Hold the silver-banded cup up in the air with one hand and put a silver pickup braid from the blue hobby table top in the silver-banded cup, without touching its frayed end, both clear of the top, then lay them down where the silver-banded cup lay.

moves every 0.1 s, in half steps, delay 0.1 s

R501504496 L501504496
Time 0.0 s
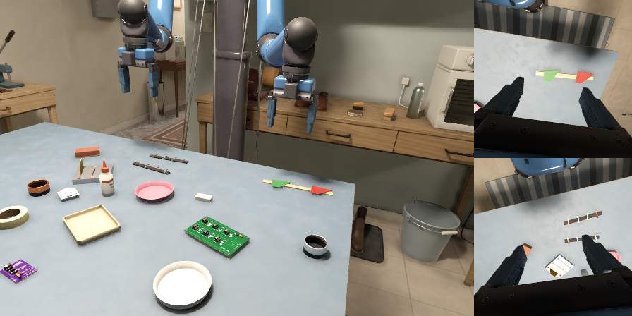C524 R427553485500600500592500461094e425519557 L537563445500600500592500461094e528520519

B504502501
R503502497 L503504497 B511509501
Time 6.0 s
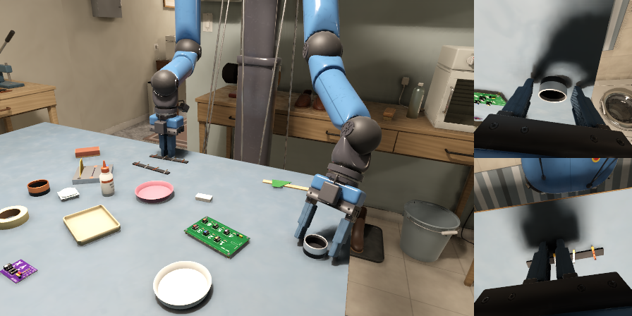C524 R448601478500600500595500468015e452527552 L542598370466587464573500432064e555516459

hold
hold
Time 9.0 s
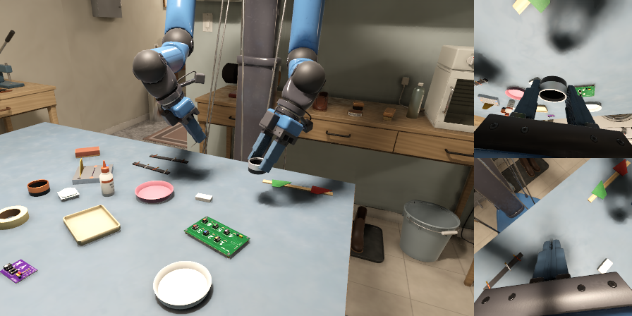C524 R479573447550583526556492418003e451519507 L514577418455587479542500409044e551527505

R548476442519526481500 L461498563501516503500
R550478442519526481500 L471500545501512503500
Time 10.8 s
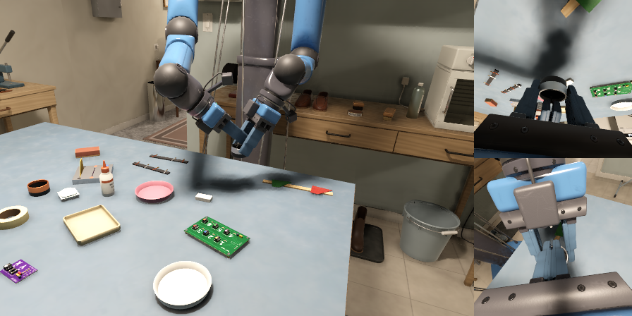C524 R508569435573564523530500404003e456511494 L505575435452587486529500404044e555527515

R499518491
hold
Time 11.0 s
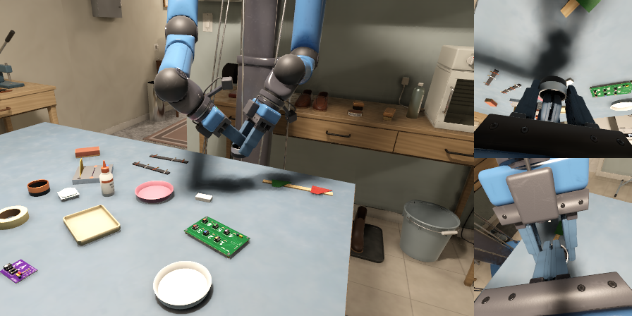C524 R507571435573564523530500404003e456511493 L505575434452587486529500404044e555527515

hold
R501508490502500501506
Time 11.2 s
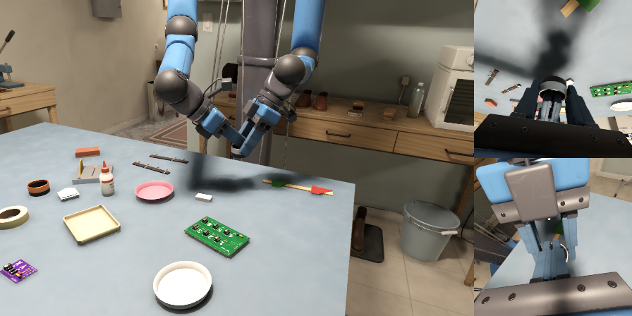C524 R507571435573564523529500404003e456511493 L505575435452587486529500404044e555527515

hold
R501510490500500500500
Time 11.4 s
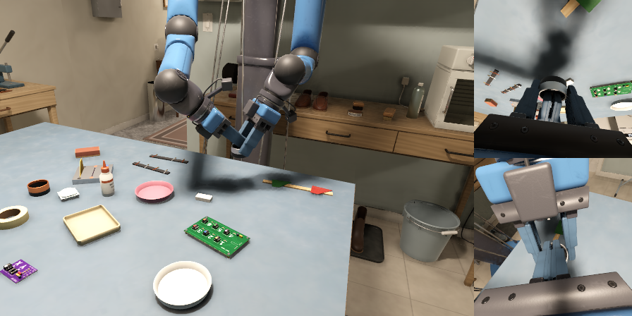C524 R507571435573564523529500404003e456510493 L505575435452587486529500404044e555527515

R500510492
hold
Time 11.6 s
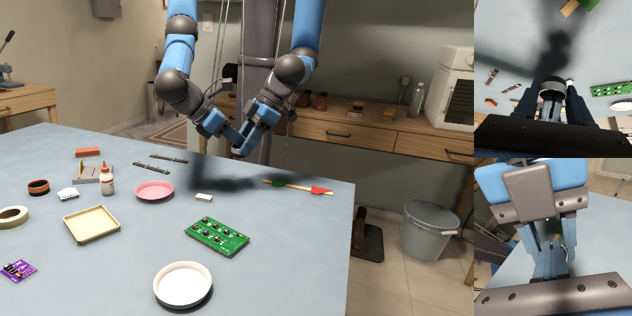C524 R507571435573564523529500404007e456510492 L505575434452587486529500404044e555527515

hold
hold
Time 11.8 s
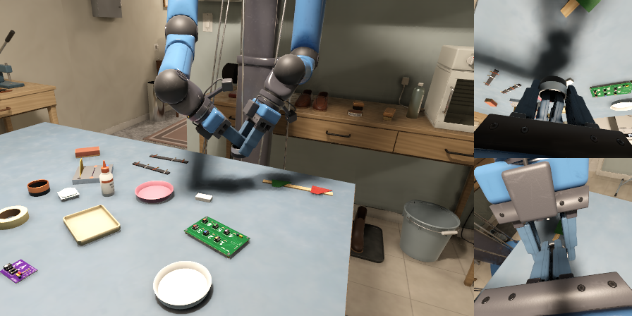C524 R507571435573564523529500404008e456510493 L505575435452587486529500404044e555527515

hold
R495494490
R487482488
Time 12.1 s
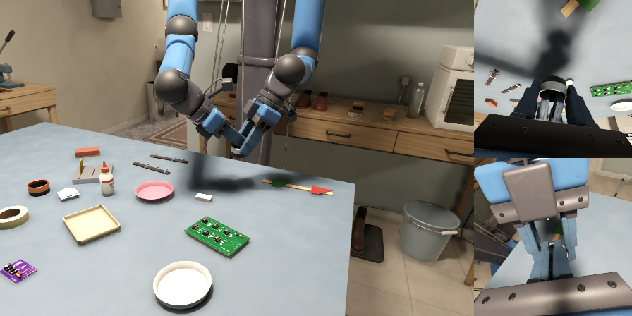C524 R507571435573564523529500404008e456510493 L505575435452587486529500404044e555527515

R462482480
R436490471 L501506496
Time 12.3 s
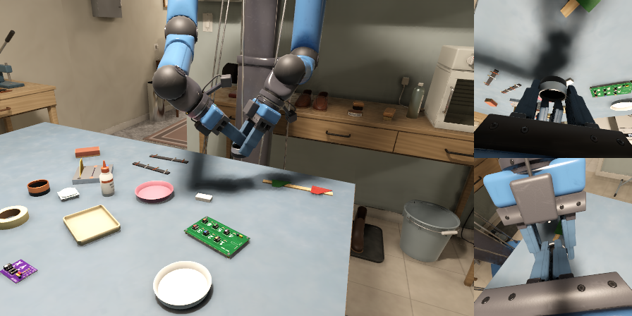C524 R506568435573564523529500404008e456511494 L505575434452587486529500404044e555527515

R425494466 L505506485500498500500
R425496466 L511508470500494500500
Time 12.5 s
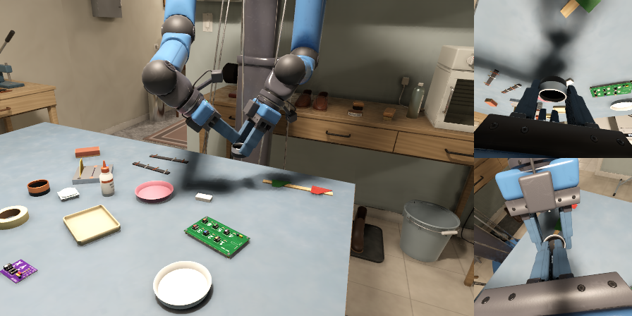C524 R499566433573564522529500404008e453510492 L505575435452587486529500404044e554527515

R442498471 L526510450500488500500
R463504478 L538512432500484500500
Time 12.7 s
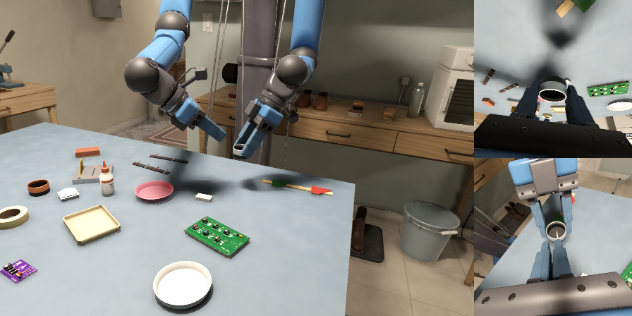C524 R491564430573564522529500404008e449508489 L506576432452587485531500405044e554527513

R482508484 L544514420500482500500
L548516412500480500500
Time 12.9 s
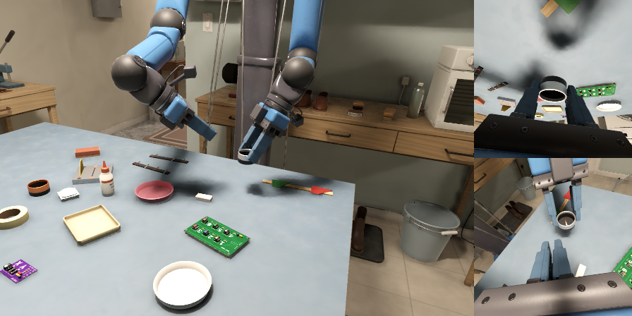C524 R487564429573564523529500404008e447506487 L510576424453586482537500407044e552527509

R499510491 L552514409501480498500
L552514409501480498500
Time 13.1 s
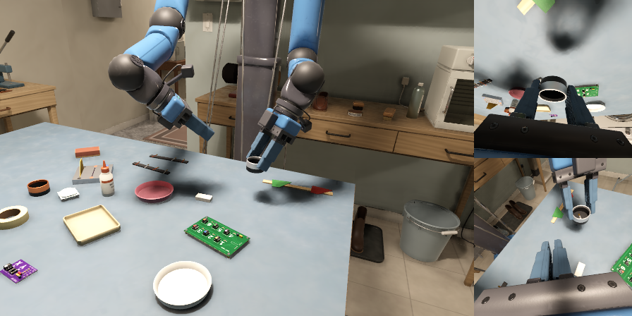C524 R486564429573564522529500404008e447506487 L516578415454586478544501410044e551528503

L550514409498478499500
L550516409498478499500
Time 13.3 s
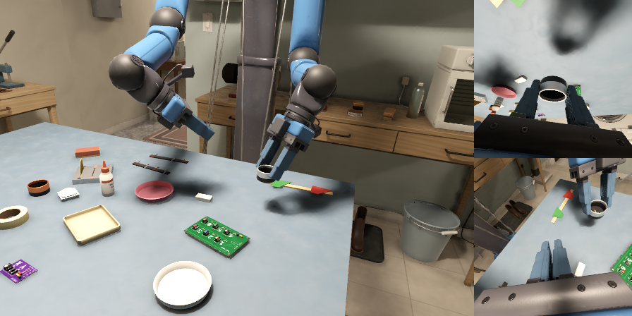C524 R486564429573564523529500404008e447506487 L521579405456587475550501414044e550527495

L552516409501480498500
L552514409501480498500
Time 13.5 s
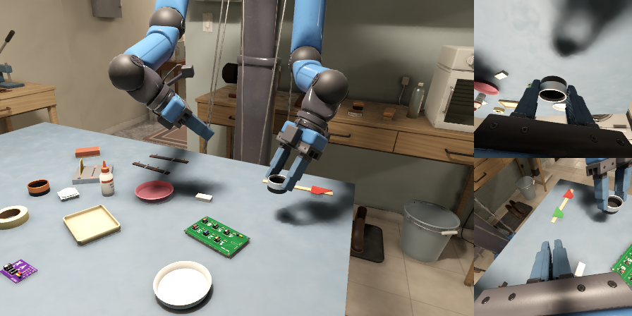C524 R486564429573564523529500404008e447506487 L527580396458586471557500418044e551526488

L552516409500478500500
L549522411498480499500
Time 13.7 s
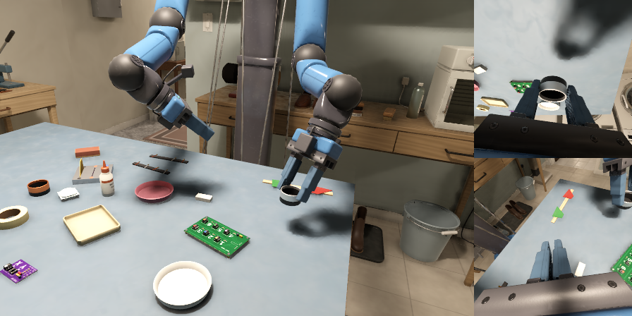C524 R486564429573564523529500404008e447506487 L533581386461587469563501422044e552524479

L540542427499484497500
L529560446501488498500
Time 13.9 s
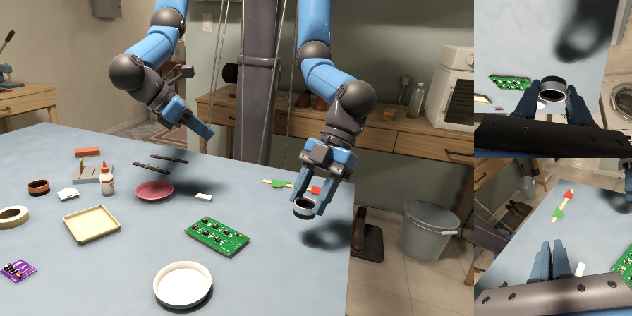C524 R486564429573564523529500404008e447506487 L538583376463586466569501428044e553522471

L514566469
L503562484
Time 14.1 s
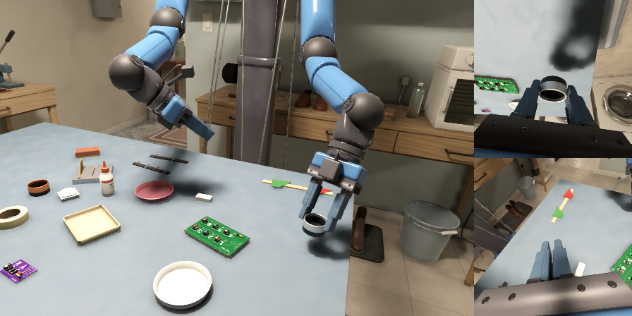C524 R486564429573564523529500404008e447506487 L542588371465587464572500431044e554519464

L500548494498498499500
L500532494
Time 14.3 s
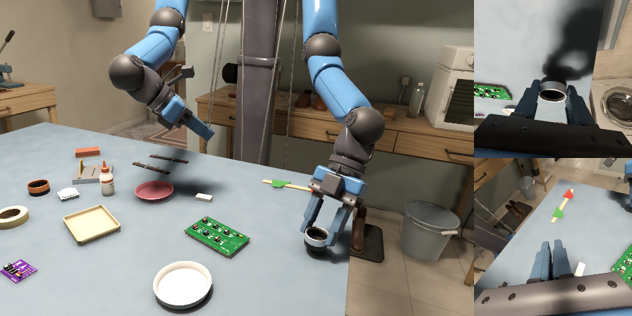C524 R486564429573564523529500404008e447506487 L542595370466587464573500431044e554517460

hold
L498512493
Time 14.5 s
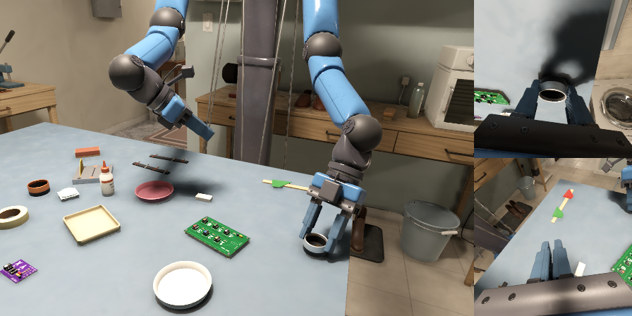C524 R486564429573564523529500404008e447506487 L542597370466587463573500432044e555516460

L498510493
hold
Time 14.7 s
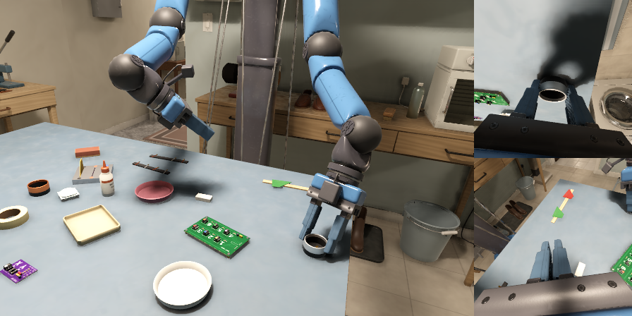C524 R486564429573564523529500404008e447506487 L542598370466586463573500432044e554516459

R499510489500500500520 L500508492500500500520
hold
